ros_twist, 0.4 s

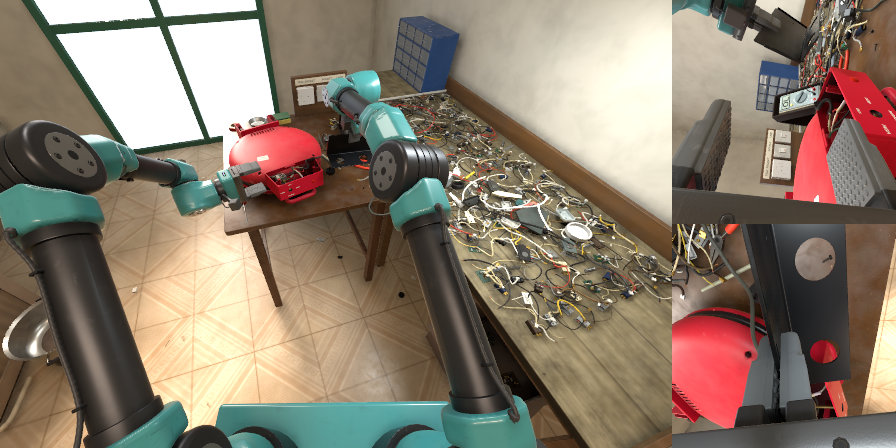R 882 -69 233, 29 7 -96, -90 -32 -29, 2. L 699 224 211, 50 -87 0, 1 0 -100, 70. Camera 48 -1 739, 66 -1 -75, -1 -100 0

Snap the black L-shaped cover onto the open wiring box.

right_twist: {linear: {x: -0.067, y: 0.062, z: 0.041}, angular: {x: 0.35, y: 0.33, z: -1.33}}
right_gripper: {position: 0.000}
left_twist: {linear: {x: 0.000, y: 0.000, z: 0.000}, angular: {x: 0.00, y: 0.00, z: 0.00}}
left_gripper: {position: 0.070}
